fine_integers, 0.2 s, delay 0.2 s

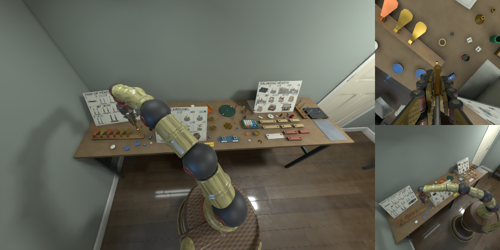R 748 326 211, 0 0 -100, 39 -92 0, 11. Base. Camera 51 169 937, 57 -23 -79, -36 -93 1
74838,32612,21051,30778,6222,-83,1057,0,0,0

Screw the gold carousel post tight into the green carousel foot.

74772,32701,21163,30786,6220,-91,35,157,-51,-1
